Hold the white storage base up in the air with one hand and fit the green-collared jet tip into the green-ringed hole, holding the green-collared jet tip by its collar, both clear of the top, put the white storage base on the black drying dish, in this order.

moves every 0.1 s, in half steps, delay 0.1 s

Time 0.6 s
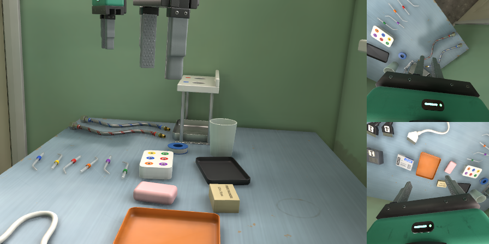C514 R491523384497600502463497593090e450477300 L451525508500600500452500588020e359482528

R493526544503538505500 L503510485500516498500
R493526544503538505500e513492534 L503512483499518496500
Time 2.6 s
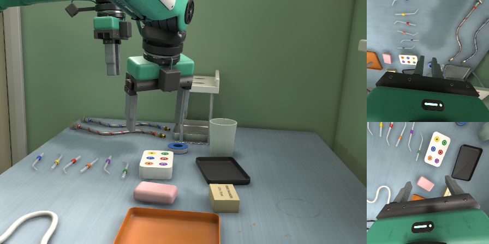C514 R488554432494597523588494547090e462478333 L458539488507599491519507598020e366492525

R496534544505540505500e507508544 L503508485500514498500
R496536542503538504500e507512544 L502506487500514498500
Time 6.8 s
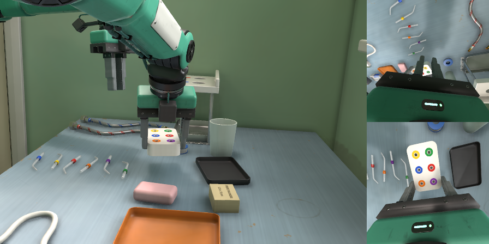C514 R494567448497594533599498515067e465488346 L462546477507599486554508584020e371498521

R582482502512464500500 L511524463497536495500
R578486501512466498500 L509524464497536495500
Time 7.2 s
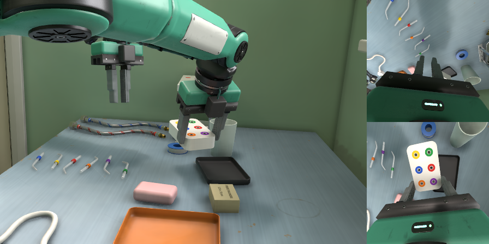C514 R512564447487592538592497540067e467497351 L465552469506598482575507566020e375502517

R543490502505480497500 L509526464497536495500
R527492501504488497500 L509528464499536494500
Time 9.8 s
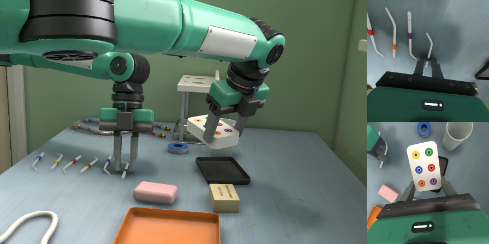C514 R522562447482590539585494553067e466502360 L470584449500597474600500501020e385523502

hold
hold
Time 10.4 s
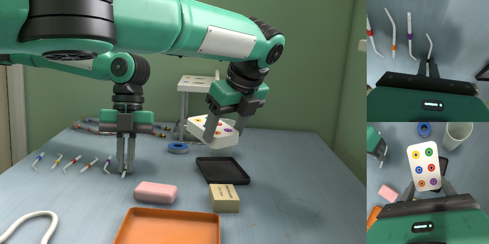C514 R522562447482590539585494553067e466502360 L470585449500597474600501501008e385522501

L498490500502504498500
L498472502507506495500
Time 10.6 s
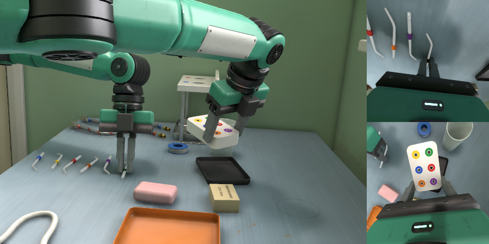C514 R522562447482590539585494553067e466502360 L470585449500597474600501500007e385522501

L500454502513510491500
L501444504516514489500
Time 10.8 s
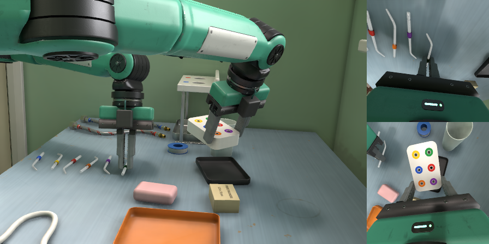C514 R522562447482590539585494553067e466502360 L471581450501597478600498498007e385520502

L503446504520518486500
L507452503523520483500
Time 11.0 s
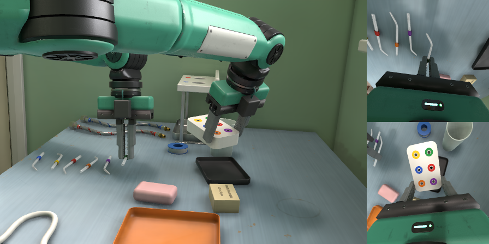C514 R522562447482590539585494553067e466502360 L471576450505599484599494491007e385516502

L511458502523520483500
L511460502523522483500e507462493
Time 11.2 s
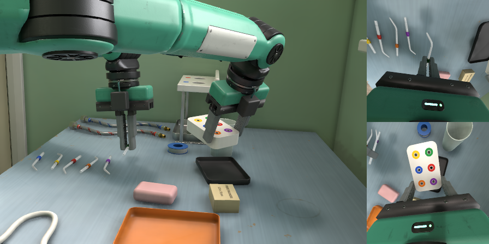C514 R522562447482590539585494553067e466502360 L472571450510599492598489483007e386512502

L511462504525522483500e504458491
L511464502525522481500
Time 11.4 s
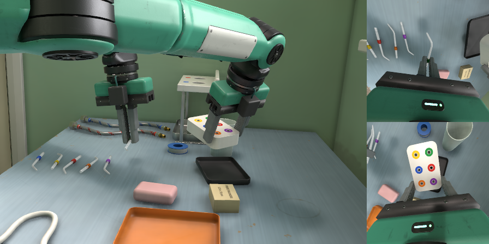C514 R522562447482590539585494553067e466501360 L474567450516599499595485474007e386508502

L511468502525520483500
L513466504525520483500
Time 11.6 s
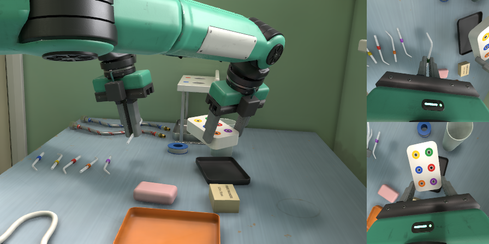C514 R522562447482590539585494553067e466502360 L475564451523597507592481465007e386503501

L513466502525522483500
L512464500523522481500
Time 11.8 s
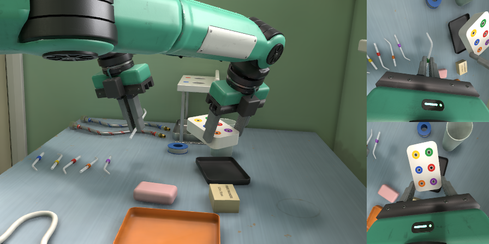C514 R522562447482590539585494553067e466502360 L477560451530594514587479456007e386500500

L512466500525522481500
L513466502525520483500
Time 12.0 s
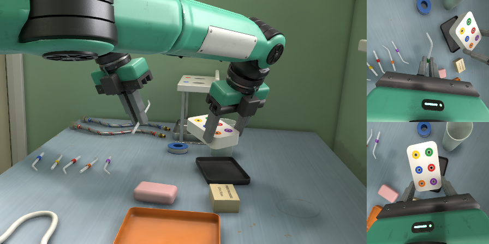C514 R522562447482590539585494553067e466502360 L479557451537591519582477447007e386496500

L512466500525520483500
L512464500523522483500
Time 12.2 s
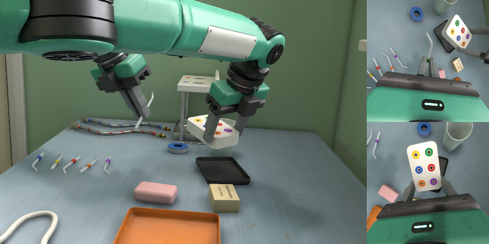C514 R522562447482590539585494553067e466502360 L481553451545586524576478439007e386493499

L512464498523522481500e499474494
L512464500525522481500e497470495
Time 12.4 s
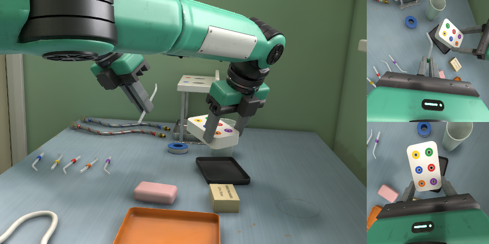C514 R522562447482590539585494553067e466502360 L482550451552581527569479431007e386490499

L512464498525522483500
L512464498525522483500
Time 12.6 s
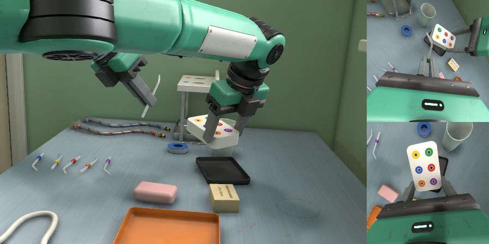C514 R522562447482590539585494553067e466502360 L484546451560574530562481423007e385487499

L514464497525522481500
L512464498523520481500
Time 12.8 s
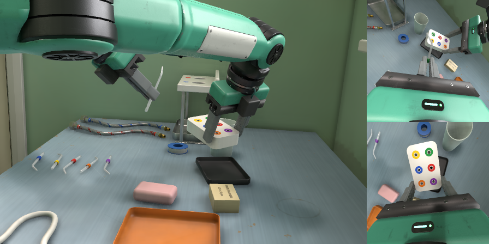C514 R522562447482590539585494553067e466502360 L486543450567567531554485417007e385484498

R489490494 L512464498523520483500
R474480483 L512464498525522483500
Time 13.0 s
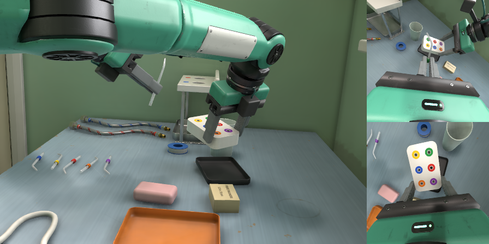C514 R522562447482590539585494553067e466502360 L487539450574560531547489412007e384482498

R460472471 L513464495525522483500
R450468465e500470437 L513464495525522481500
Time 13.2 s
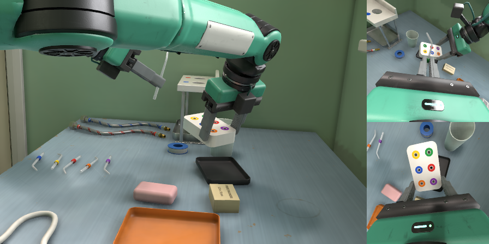C514 R519560445483590539585494553067e467500356 L489535450580552530538495408007e383479498

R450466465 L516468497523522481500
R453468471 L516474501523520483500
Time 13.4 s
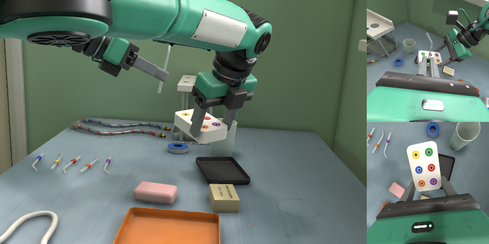C514 R514557441483590540585493553067e467497348 L491532449586543528531501405007e383478498

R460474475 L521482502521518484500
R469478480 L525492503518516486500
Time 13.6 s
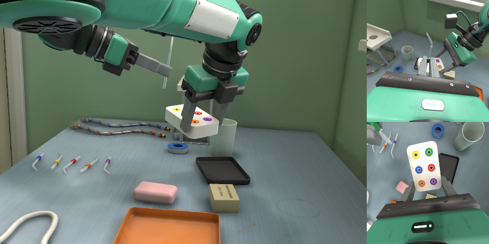C514 R509554438483590539585493553067e466494342 L493529449590536525524507403007e382477499

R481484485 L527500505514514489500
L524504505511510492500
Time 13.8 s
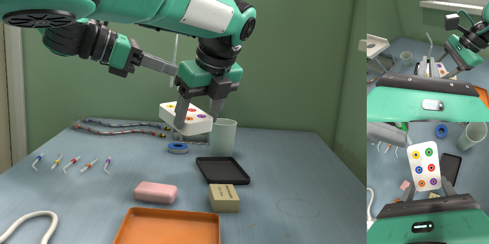C514 R507552436483590539585493553067e466492338 L496529449593530522519512403007e382478499

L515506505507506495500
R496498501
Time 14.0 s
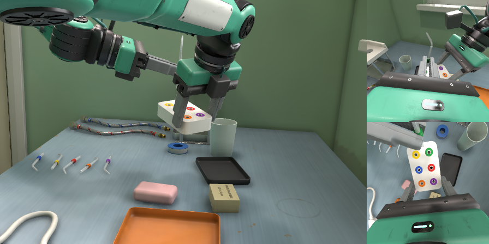C514 R506552436482590539585494553067e465492337 L499530450594527520516515402007e383479499

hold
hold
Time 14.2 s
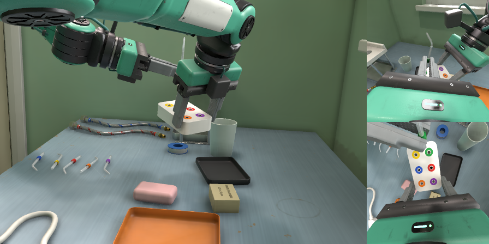C514 R506552436482590539585494553067e465492337 L500531450595527519515516402007e383480498

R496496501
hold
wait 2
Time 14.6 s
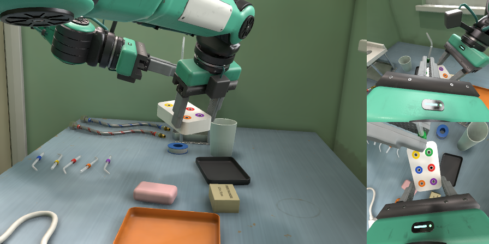C514 R506552436482590539585494553067e465492337 L500530450594527519515516402007e383480498

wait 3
L498496502
hold
hold
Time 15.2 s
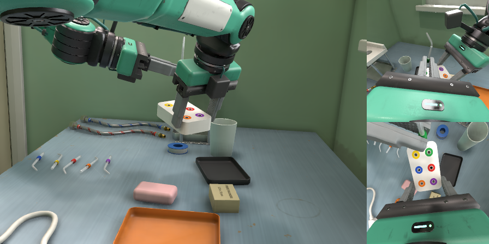C514 R506552436482590539585494553067e465492337 L500530450594527519515516402007e383480498

hold
L500506502
L503516504e507514495
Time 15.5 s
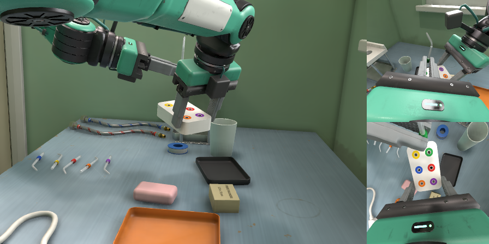C514 R506552436482590539585494553067e465492337 L500530450594526519515516402007e383480498

L503520504e507514495
L501518504
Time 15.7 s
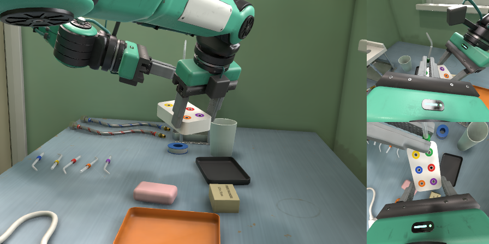C514 R506552436482590539585494553067e465492337 L501533451594526519515516403007e384481498

L496514503
L496512503
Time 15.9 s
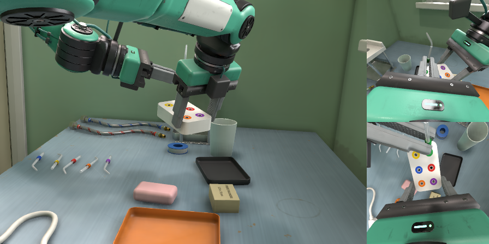C514 R506552436482590539585494553067e465492337 L501535451594527519515516403007e384482498

L496506503
hold
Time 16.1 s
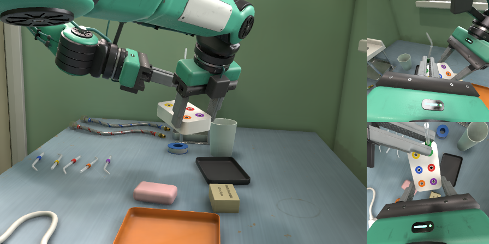C514 R506552436482590539585494553067e465492337 L501536451594527519515516402007e385483498

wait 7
L496500501
L498504500
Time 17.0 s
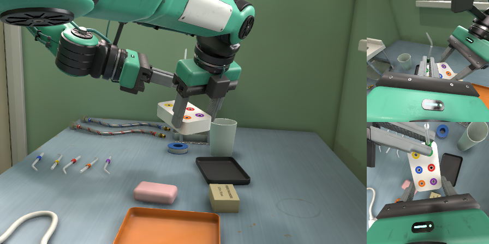C514 R506552436482590539585494553067e465492337 L501536451594527519515516402007e385483498

L498506500
L496506501
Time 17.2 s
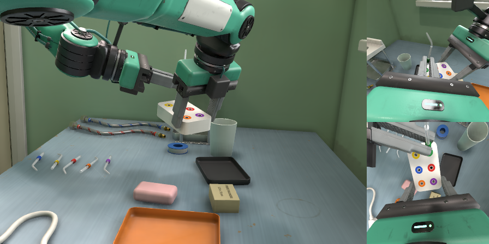C514 R506552436482590539585494553067e465492337 L501537451594526519515516402007e385484498

L496508501
L496508503
